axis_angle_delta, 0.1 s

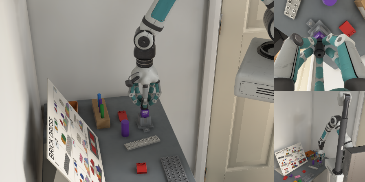R 493 130 867, 0 0 -100, 41 -91 0, 30, tips 0 -23 147, 22 -7 147, 13 19 147, -13 19 147, -22 -7 147. Base. Camera 12 1373 1669, 33 -80 -50, -93 -38 0

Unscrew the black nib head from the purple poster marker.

position: 0.0 0.0 0.0; rotation: 0.00 -0.01 -1.00 26.8; gripper: 2.9; index: -0.1 0.0 -0.1; middle: 0.0 0.0 0.0; ring: 0.0 0.0 0.0; little: 0.0 0.0 0.0
base: 0.0 0.0 0.0
